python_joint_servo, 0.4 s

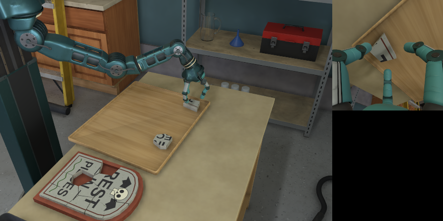R joints -33 57 54 -9 -72 -167, 616 332 82, 0 -1 -100, -94 -35 0, 71, tips 0 -43 153, 38 22 153, -37 22 152. Torso joints 597. Base. Camera 1062 -829 899, -36 72 -59, 90 44 -2
arm.servo_j([-0.583, 0.993, 0.935, -0.161, -1.252, -2.919])
arm.gripper.move(0.071)
arm.move_thumb(0.000, -0.043, 0.153)
arm.move_index(0.038, 0.022, 0.153)
arm.move_middle(-0.037, 0.022, 0.152)
torso.move(0.597)
base.move(0.000, 0.000, 0.000)

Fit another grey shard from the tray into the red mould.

arm.servo_j([-0.612, 1.001, 0.842, -0.125, -1.153, -2.953])
arm.move_thumb(0.000, -0.044, 0.153)
